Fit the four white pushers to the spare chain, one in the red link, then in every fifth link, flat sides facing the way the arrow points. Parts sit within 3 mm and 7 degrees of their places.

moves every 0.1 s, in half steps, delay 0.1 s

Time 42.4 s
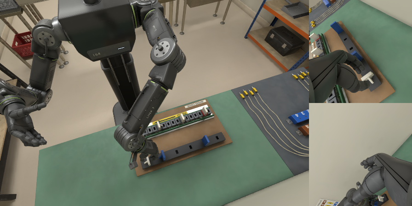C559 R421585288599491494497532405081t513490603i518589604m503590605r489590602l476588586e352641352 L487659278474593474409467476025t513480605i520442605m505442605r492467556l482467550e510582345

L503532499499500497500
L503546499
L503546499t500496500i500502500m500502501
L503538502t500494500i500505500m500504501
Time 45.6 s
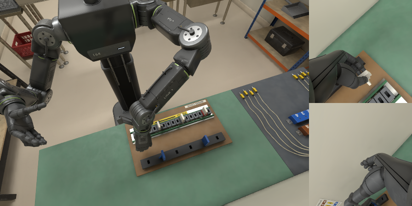C559 R421585288599491494497532405081t513490603i518589604m503590605r489590602l476588586e352641352 L477655294478593529487468594006t513470604i520451605m506451606r492465548l482464543e533578355

L471500545499614502500
L471502545500614500500
L472506544502612501500
L474508540502612501500e481536489
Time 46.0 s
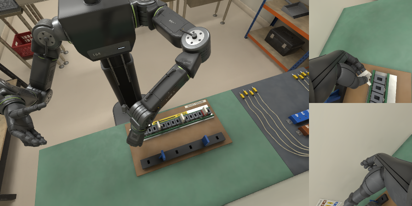C559 R421585288599491494497532405081t513490603i518589604m503590605r489590602l476588586e352641352 L473655302501593536549468581006t513470604i520451605m506451606r491464547l482464543e534582355

L477512535501606503500
L482514531499598502500
L486518524499578502500
L490520520500558500500
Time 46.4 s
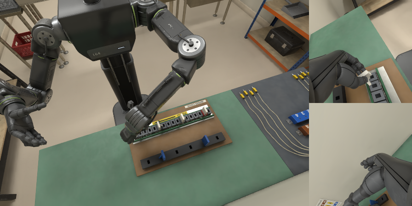C559 R421585288599491494497532405081t513490603i518589604m503590605r489590602l476588586e352640352 L470657306518593531582468547006t513470604i520451605m506451606r491464547l482464543e531587354

L495516513500534500500
L498510508
hold
hold
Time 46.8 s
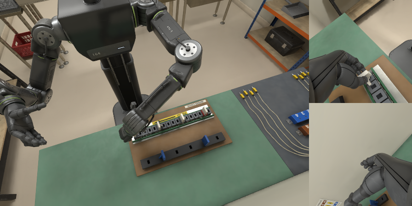C559 R421585288599491494497532405081t513490603i518589604m503590605r489590602l476588586e352640352 L469660308525593526592468525006t513470604i520451605m506451606r491464547l482464543e529591352

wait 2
L502500504498502503500
L505502508493504508500
L505506508490504508500
L505508508
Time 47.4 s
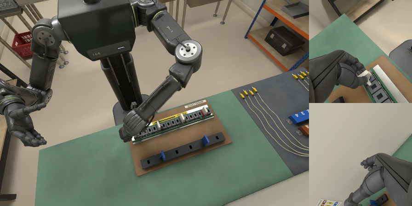C559 R421585288599491494497532405081t513490603i518589604m503590605r489590602l476588586e352640352 L469660308525594525592470524006t513470604i520451605m506451606r491464547l482464543e529591353

L503512507
L501512503499500502500
L501514503
L501514503
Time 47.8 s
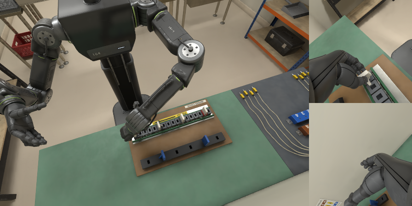C559 R421585288599491494497532405081t513490603i518589604m503590605r489590602l476588586e352640352 L469662309522595521593473524006t513470604i520451605m506451606r491464547l482464543e531593354

L501514503t502487495i499507497
L501514503
L501512503
L501510503
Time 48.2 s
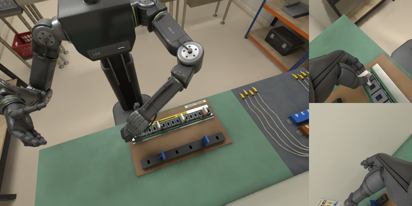C559 R421585288599491494497532405081t513490603i518589604m503590605r489590602l476588586e352640352 L469664308522595522593473524006t513470604i520451605m506451606r491464547l482464543e531594354

L501506503
hold
hold
Lt501490497i499505499m499506498
L501498503t500496499i500502499m500502499
